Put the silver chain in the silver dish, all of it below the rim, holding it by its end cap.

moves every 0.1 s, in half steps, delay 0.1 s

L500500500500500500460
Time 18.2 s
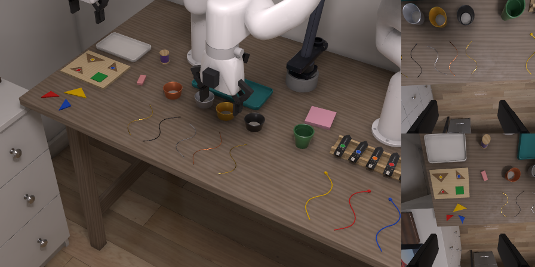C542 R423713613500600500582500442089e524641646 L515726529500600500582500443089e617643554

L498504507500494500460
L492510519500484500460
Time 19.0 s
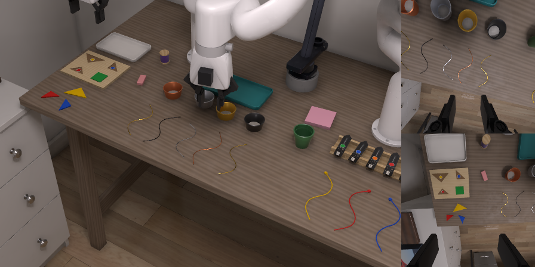C542 R423713613500600500582500443089e524641646 L508735544500600500597500474036e612645555

L465544578498458501500
L466546577498458501500
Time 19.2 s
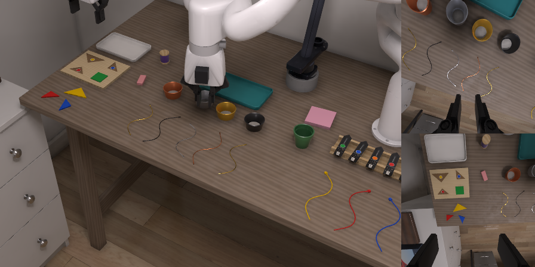C542 R423713613500600500582500443089e524641646 L505739552501600500599500488019e608646555

L466552574500460500500
L468558566501460502500
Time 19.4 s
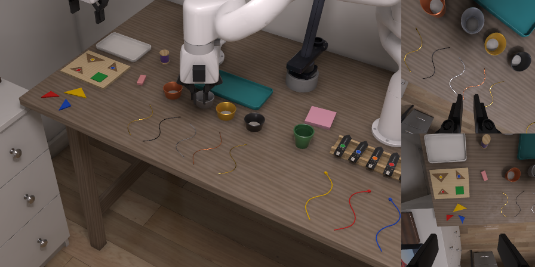C542 R423713613500600500582500443089e524641646 L500746562501600500600499507018e601650557

L473568559501460502500
L476574551500460503500
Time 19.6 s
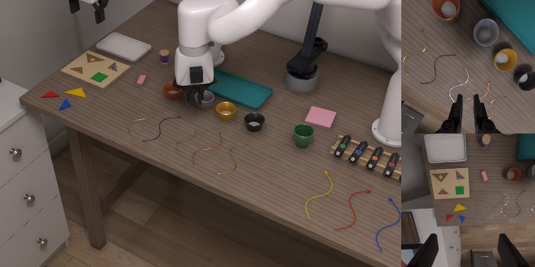C542 R423713613500600500582500443089e524641646 L498751567501600500598499517018e599652558

L484574538498460501500
L490566520498460501500
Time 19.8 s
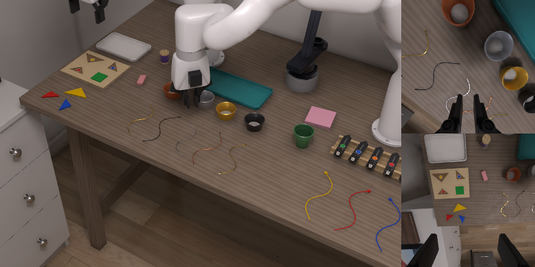C542 R423713613500600500582500443089e524641646 L496758572501600500595499531018e594655559

L495548509501466502500
L500536503501474502500
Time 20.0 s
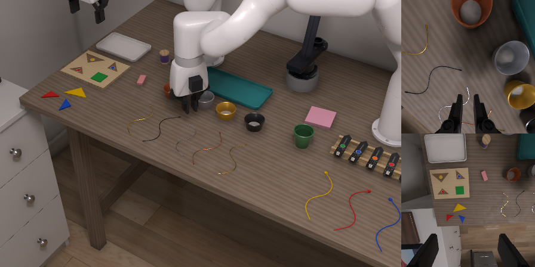C542 R423713613500600500582500443089e524641646 L495764574500600500590500544018e591658561

L500522503500484500500
L498508501
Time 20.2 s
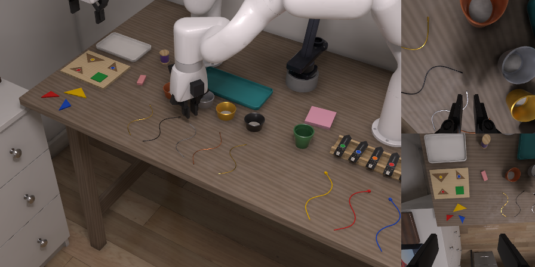C542 R423713613500600500582500443089e524641646 L495768574500600500586499551018e589659561

hold
hold
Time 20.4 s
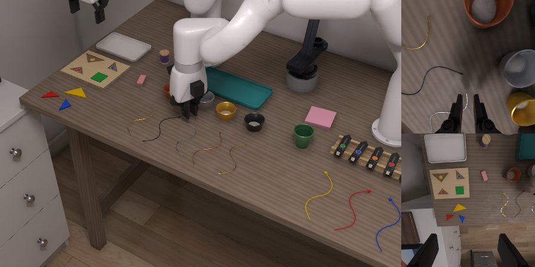C542 R423713613500600500582500443089e524641646 L495768574501600500585500553018e589660562

hold
L500516500
L497530500
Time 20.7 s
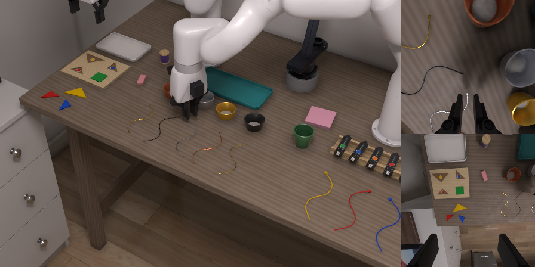C542 R423713613500600500582500443089e524641646 L495768574500600500585500553018e588660562

L499540498500498500500
L496530498
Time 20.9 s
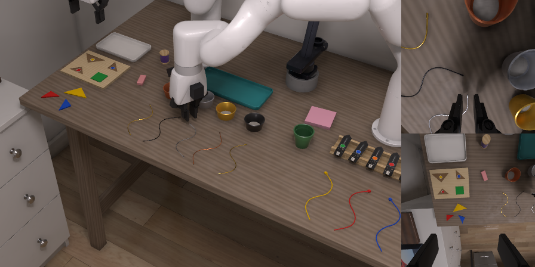C542 R423713613500600500582500443089e524641646 L495772574501600500585499553018e587661561

L497526500
L501524502
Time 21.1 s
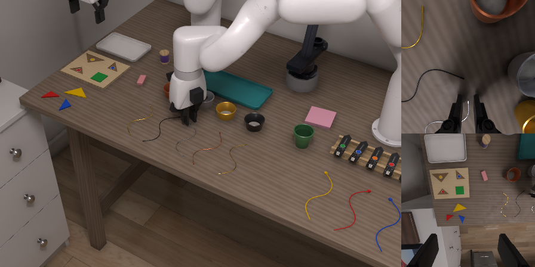C542 R423713613500600500582500443089e524641646 L494775574500600500584500554018e586662561

L500500500
hold
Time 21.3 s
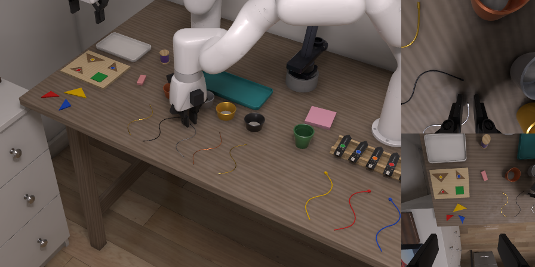C542 R423713613500600500582500443089e524641646 L494775574500600500585500553018e586663561

hold
hold
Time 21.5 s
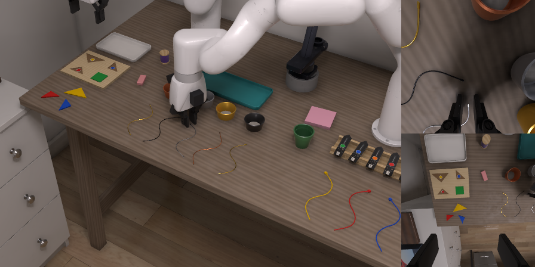C542 R423713613500600500582500443089e524641646 L494776574500600500585500553018e586663561

hold
hold
L500504500
L500508500
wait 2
L500510500500500500491
L500512500500500500491
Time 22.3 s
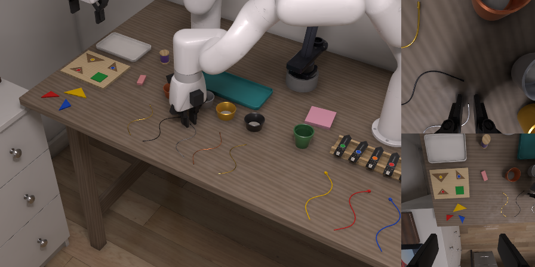C542 R423713613500600500582500443089e524641646 L494776574500600500585500553018e586663561

L500512500500500500491
hold
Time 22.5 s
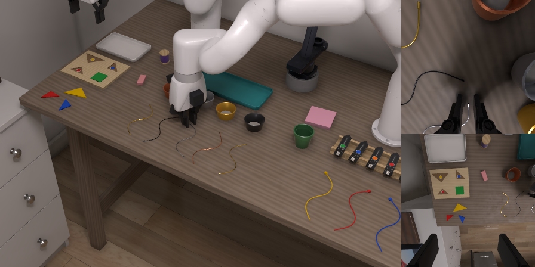C542 R423713613500600500582500443089e524641646 L494776574500600500585500553018e586663561

L503512500500500500492
L503512500500500500490
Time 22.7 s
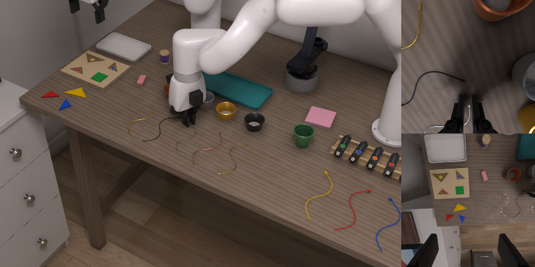C542 R423713613500600500582500443089e524641646 L494776574500600500585500553009e585663561

hold
hold
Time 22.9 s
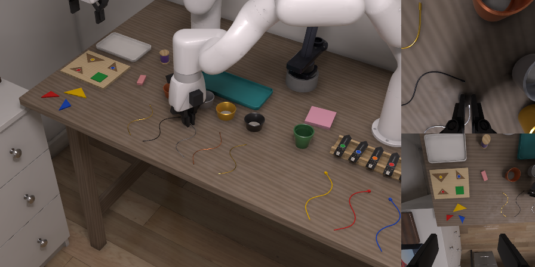C542 R423713613500600500582500443089e524641646 L494776574500600500585500553008e586663561

hold
L503506498
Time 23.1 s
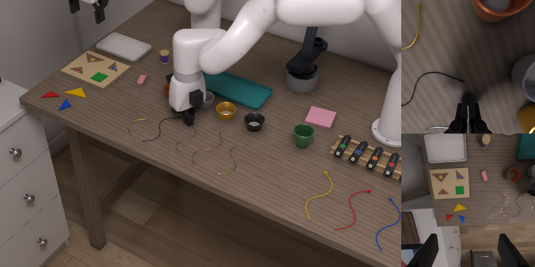C542 R423713613500600500582500443089e524641646 L494776574500600500585500553001e585663561

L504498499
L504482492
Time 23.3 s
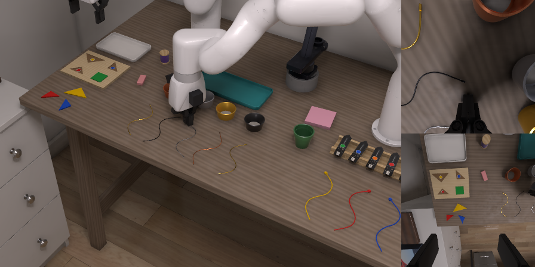C542 R423713613500600500582500443089e524641646 L494776574500600500585500553000e586663561

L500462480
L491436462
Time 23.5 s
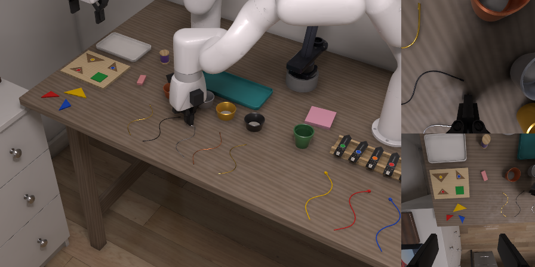C542 R423713613500600500582500443089e524641646 L495775574500600500585500553000e586663561

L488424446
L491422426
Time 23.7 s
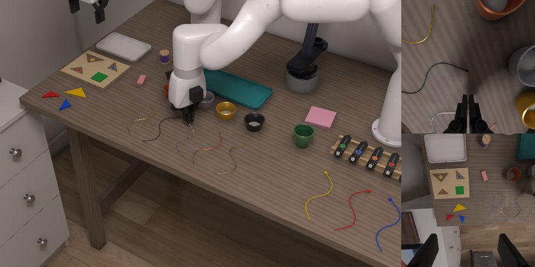C542 R423713613500600500582500443089e524641646 L493769570499600500585500553005e588660560

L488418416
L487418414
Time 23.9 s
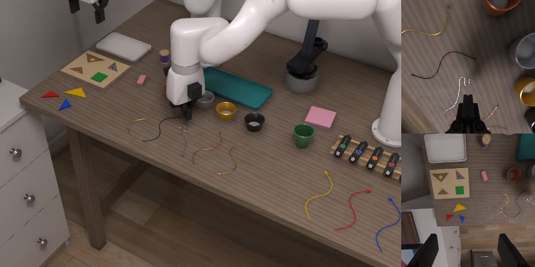C542 R423713613500600500582500443089e524641646 L493761563500600500585500553000e591658558

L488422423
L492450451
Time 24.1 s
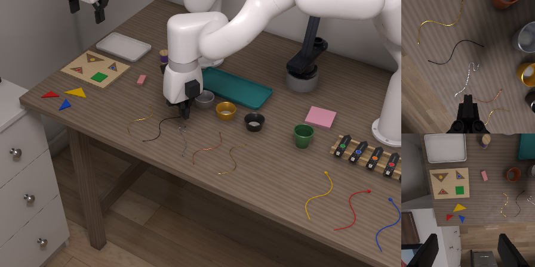C542 R423713613500600500582500443089e524641646 L491753555500600500585500553000e593657556

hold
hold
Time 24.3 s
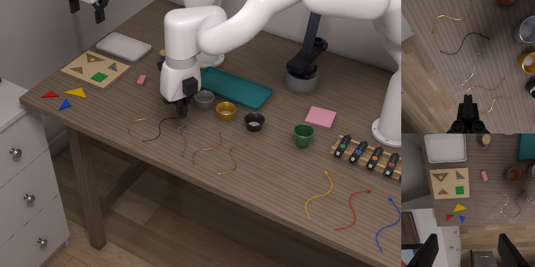C542 R423713613500600500582500442089e524641646 L490746548499600500584501554000e594656554

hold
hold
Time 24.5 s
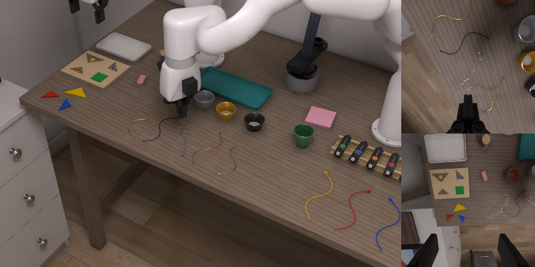C542 R423713613500600500582500443089e524641646 L490747548500600500585500553000e593656554

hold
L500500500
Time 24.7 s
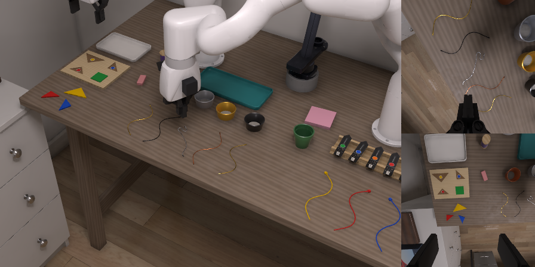C542 R423713613500600500582500443089e524641646 L490746548500600500585500553000e593656554

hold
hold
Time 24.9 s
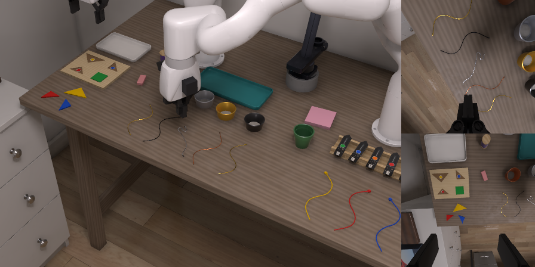C542 R423713613500600500582500443089e524641646 L490746548500600500585500553000e593656554

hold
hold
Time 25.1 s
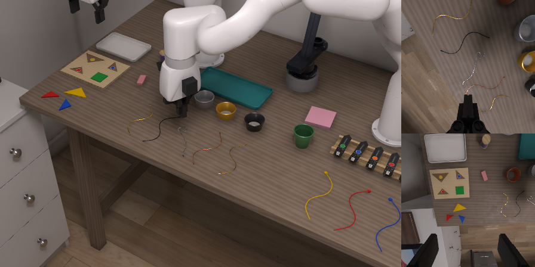C542 R423713613500600500582500443089e524641646 L490746548500600500585500553000e593656554

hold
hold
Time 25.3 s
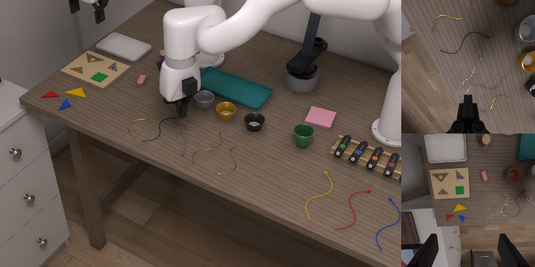C542 R423713613500600500582500443089e524641646 L490746548500600500585500553000e593656554

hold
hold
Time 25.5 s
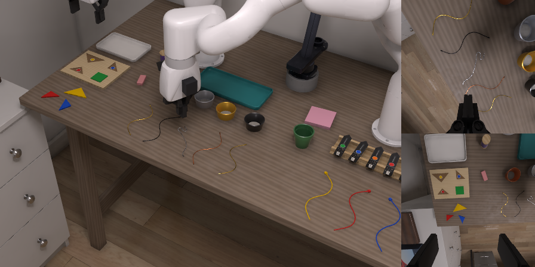C542 R423713613500600500582500443089e524641646 L490746548500600500585500553000e593656554

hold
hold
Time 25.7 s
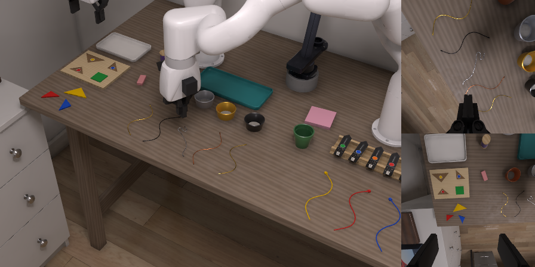C542 R423713613500600500582500443089e524641646 L490746548500600500585500553000e593656554

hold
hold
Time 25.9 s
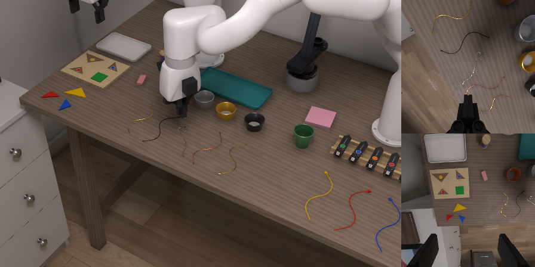C542 R423713613500600500582500443089e524641646 L490746548500600500585500553000e593656554

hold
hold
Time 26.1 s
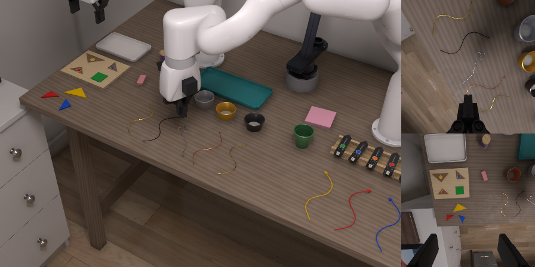C542 R423713613500600500582500443089e524641646 L490746548500600500585500553000e593656554

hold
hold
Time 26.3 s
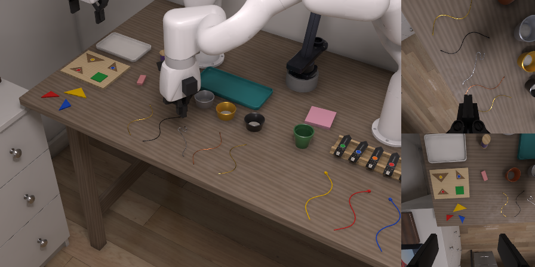C542 R423713613500600500582500443089e524641646 L490746548500600500585500553000e593656554

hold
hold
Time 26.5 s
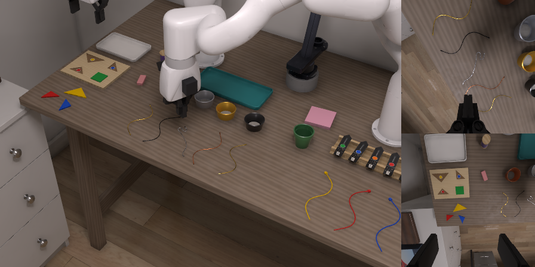C542 R423713613500600500582500443089e524641646 L490746548500600500585500553000e593656554

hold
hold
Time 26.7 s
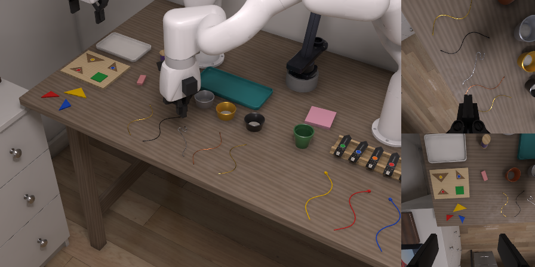C542 R423713613500600500582500443089e524641646 L490746548500600500585500553000e593656554

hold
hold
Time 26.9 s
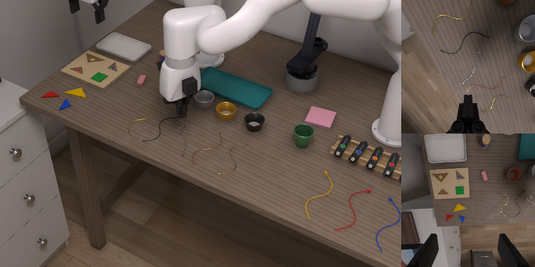C542 R423713613500600500582500443089e524641646 L490746548500600500585500553000e593656554

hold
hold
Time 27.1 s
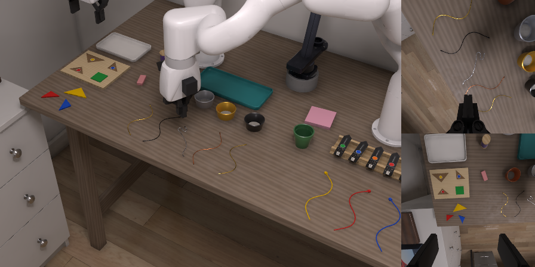C542 R423713613500600500582500443089e524641646 L490746548500600500585500553000e593656554

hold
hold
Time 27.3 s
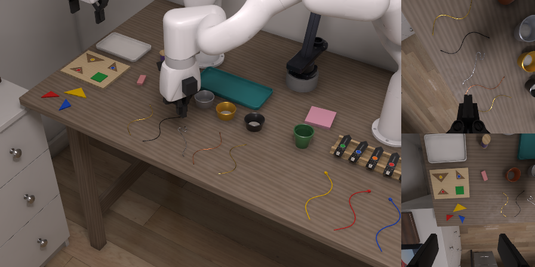C542 R423713613500600500582500443089e524641646 L490746548500600500585500553000e593656554

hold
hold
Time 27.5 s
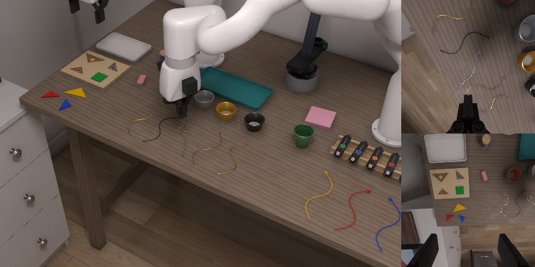C542 R423713613500600500582500443089e524641646 L490746548500600500585500553000e593656554

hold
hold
